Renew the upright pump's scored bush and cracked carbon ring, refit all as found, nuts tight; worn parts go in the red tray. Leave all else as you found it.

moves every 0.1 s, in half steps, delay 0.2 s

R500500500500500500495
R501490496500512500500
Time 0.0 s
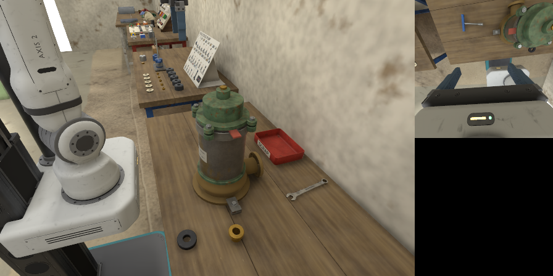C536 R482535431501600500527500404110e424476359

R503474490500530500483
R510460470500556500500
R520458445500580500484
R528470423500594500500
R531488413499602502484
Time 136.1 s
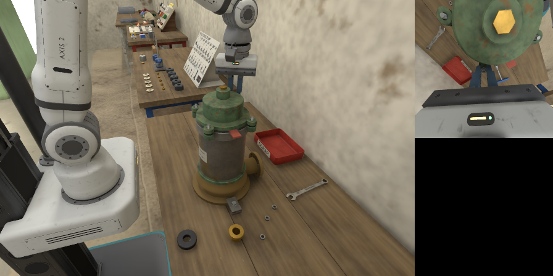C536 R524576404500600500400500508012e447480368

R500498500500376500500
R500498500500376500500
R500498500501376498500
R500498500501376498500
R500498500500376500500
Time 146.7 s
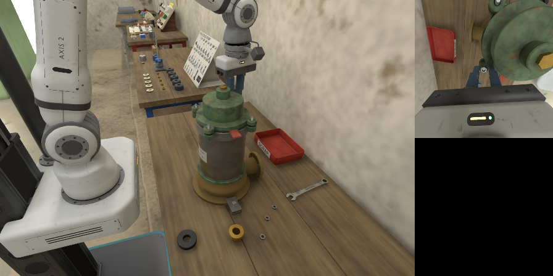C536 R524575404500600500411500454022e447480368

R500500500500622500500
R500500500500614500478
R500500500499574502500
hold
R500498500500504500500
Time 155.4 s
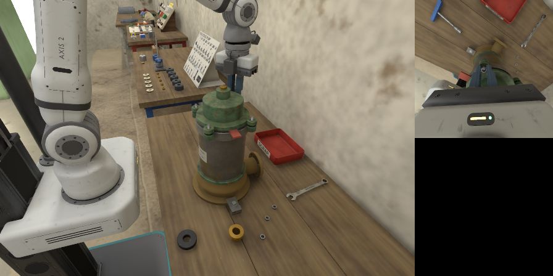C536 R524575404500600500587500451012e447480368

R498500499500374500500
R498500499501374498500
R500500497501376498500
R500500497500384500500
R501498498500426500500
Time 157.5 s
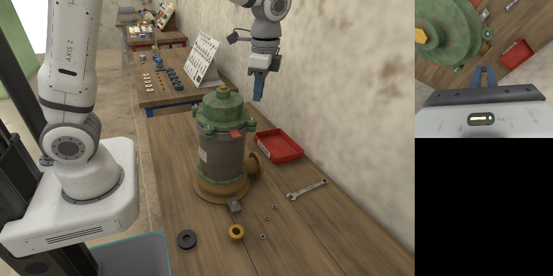C536 R541572391499600500540500591012e456482367

R520566412497594500500
R509572413499608502500
R498576418500610500500
R491578423498610499500
R485582428497610500500
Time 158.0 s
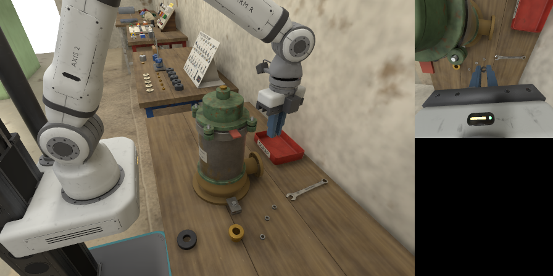C536 R548588368500600501591500541012e466486361

R478586433499610502500
R476590439500610500500
R476594446500610500500
R475598453499610502500
R476602462499610502500
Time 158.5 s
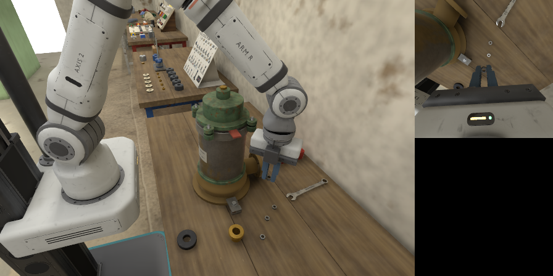C536 R544611350500600500584500446012e473490355

R480600470499608502500
R486592479500596500500
R491578488498580499500
R496558495498552499500
R498542499500528500500
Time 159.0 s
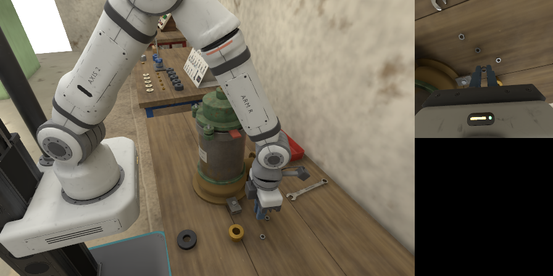C536 R539637342500600500507500400012e487500349

R500530500500512500500
R499524502500504500512
R499512502
R500504500
hold
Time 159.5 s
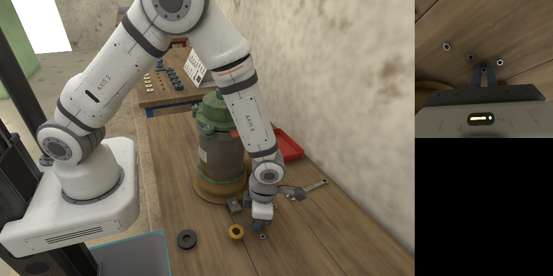C536 R539647342500600500487500401017e494506347

hold
hold
R500478500
R500454500500498500503
R499426502500494500500
R500408503500490500506
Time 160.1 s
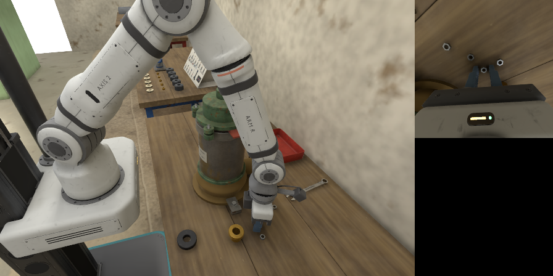C536 R539646342500600500487500401024e493506348

R499394504500488500500
R497388508500488500503
R496386512500488500500
R496386515502488501503
R495388519502486501500
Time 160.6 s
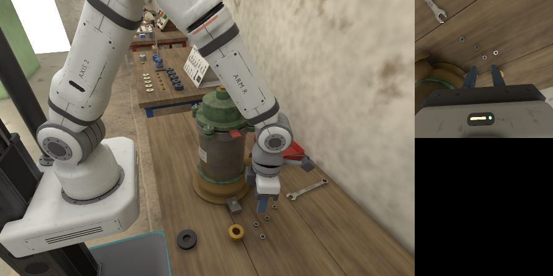C536 R538621343500600500496500400033e477493350

R493390522500486500503
R489392527500488500500
R488392531500488500503
R485394539500488500500
R482396544500488500503
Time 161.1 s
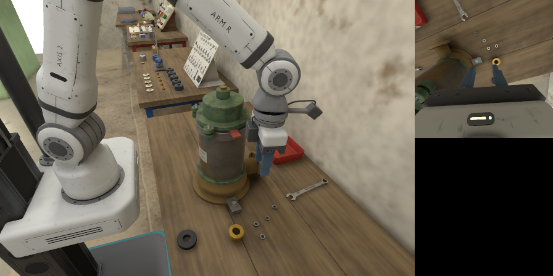C536 R536592348501600500507500400039e458483354

R477402550502488501500
R472408557502488501504
R464416566500488503500
R457424573499488502500
R450438578500486500500
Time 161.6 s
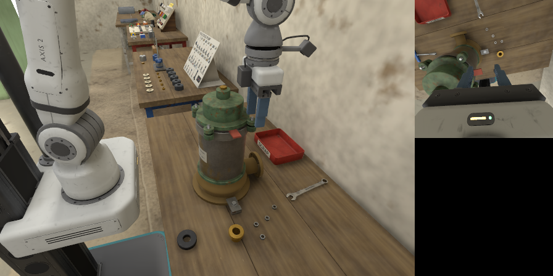C536 R531565360501600500518500402049e442478358

R445456581502488501505
R448486574502490501500
R458514558502492501500
R474532533502494501500
R490536513
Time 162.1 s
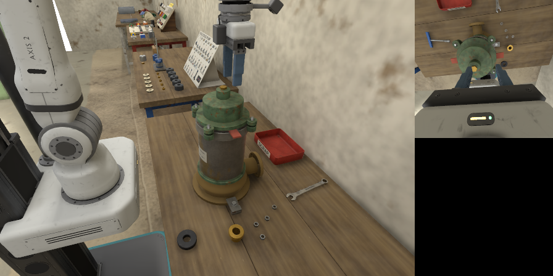C536 R518551380500600500528499404054e429476359

R499540502
R500538500500500500500
R500534500
R498530499
R500518500
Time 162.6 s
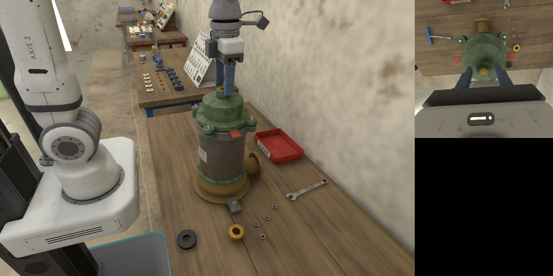C536 R515560384500600500531500405054e429476359

hold
R500500500
R500500500500500500460
R500500500500500500460
R500500500500500500460
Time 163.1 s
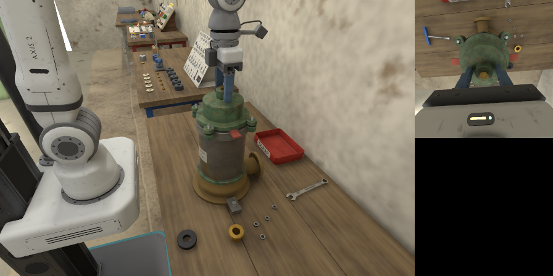C536 R515565384500600500531500405054e430476359

R500500500500500500460
R500500500500500500460
hold
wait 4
R500486500
R500470500
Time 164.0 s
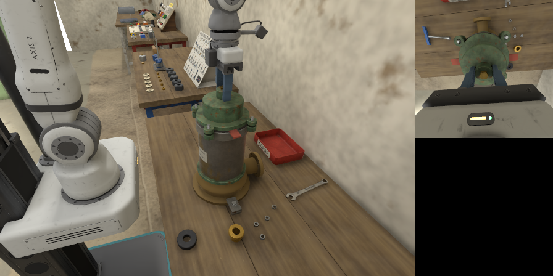C536 R515565384500600500531500405038e430476359

R500454500
R498444499
R500436500
R500436500
R500442500
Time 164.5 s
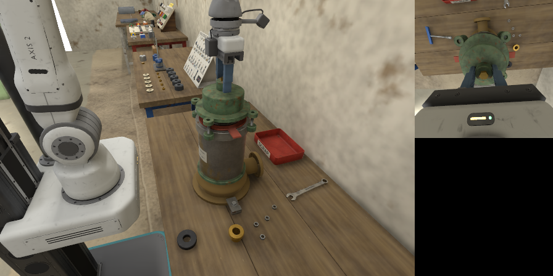C536 R514557384499600500531500405038e428476359

R498448503
R488448519
R478452536
R462466556
R455482569
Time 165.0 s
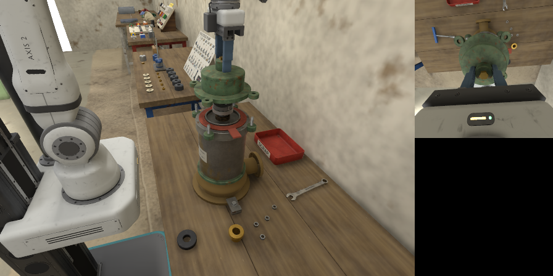C536 R513545387500600500531500405038e426476358

R449496577
R449506577
R450516575
R451522573
R451530571
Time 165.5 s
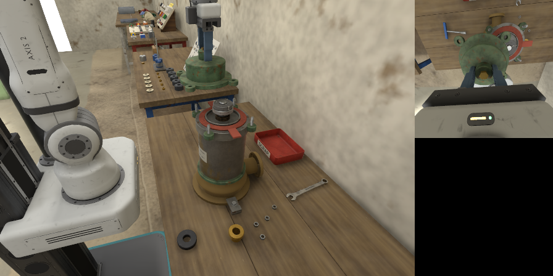C536 R501545405500600500531500405038e422476357

R452534569
R454540566
R456544564
R457550560
R459552554
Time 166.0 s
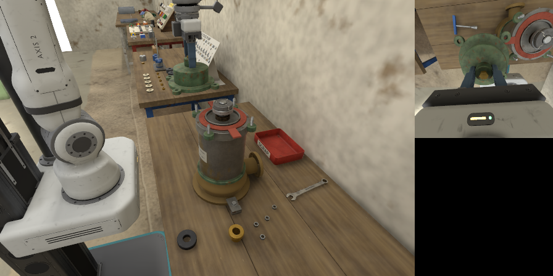C536 R489556424501600500531500405038e424476359

R462558549
R466564544
R470570540
R473574532
R477578523
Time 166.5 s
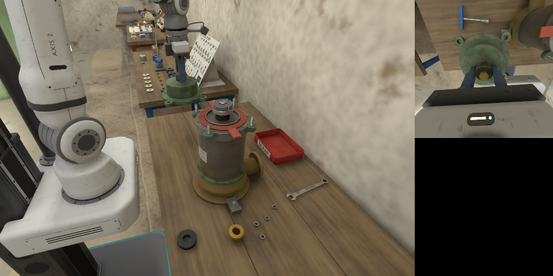C536 R480574438501600501531500405038e430477367

R482580514
R488582503
R495582494
R501582486
R504582478
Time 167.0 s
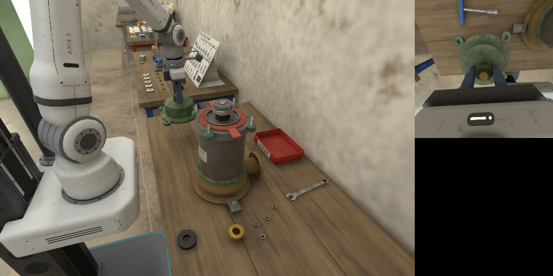C536 R475597443500600501531501405038e436479379

R509578469497500500500
R512574464
R513562467
R511550473
R506534482
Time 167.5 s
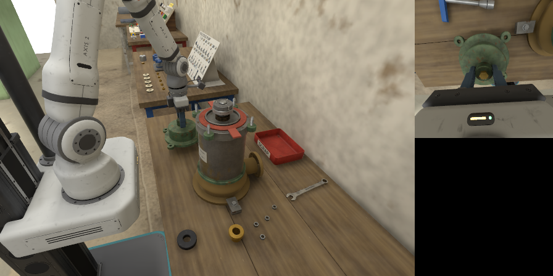C536 R478621437501600500532500405038e446485391

R502524491
R500516497
R497522498500500500511
hold
hold
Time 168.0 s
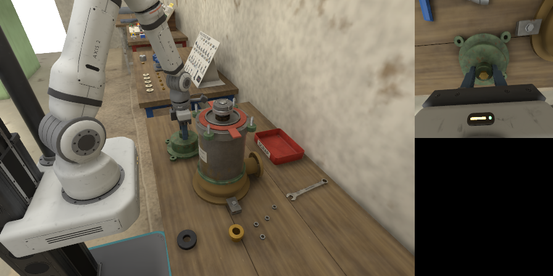C536 R479631434500600500532500405038e453490398

hold
R500502497
hold
hold
R500482500
R500462500
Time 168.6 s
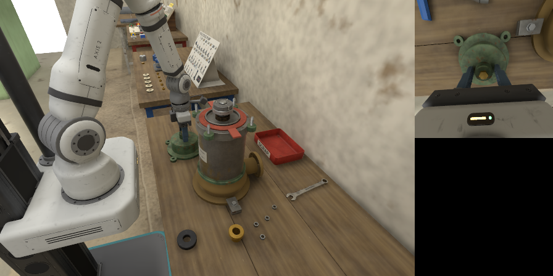C536 R479632434500600500532500405049e454491399

R500446500
R500438500500500500503
R504422495
R509408489500500500505
R516402482
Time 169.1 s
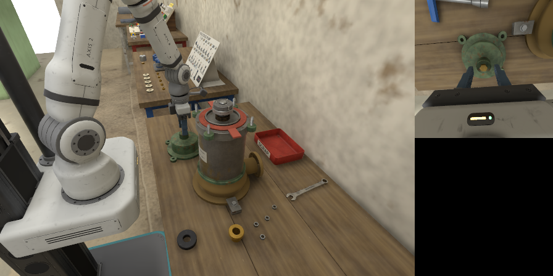C536 R479622434500600500532500405049e448486392

R524402475
R530404468
R533408460499500502504
R538412454
R542416449500500500503
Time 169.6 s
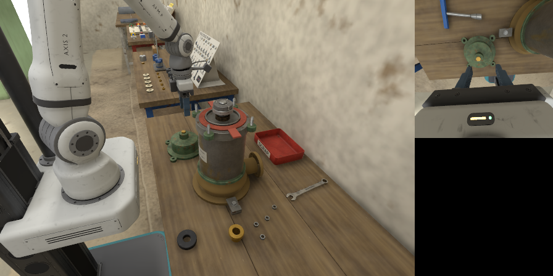C536 R484597428501600500531500405054e437478374

R544422443
R545426438
R549432437
R551436433498500499504
R552442429
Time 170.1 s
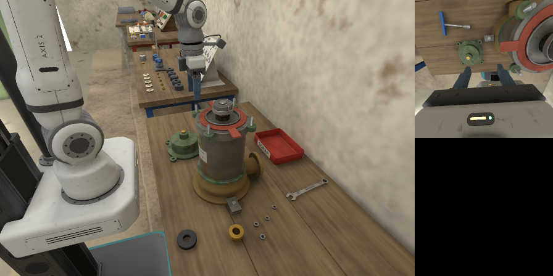C536 R494575414500600501531501405061e428476362

R553446425
R554456423
R553468425500500500503
R544490436
R531508453
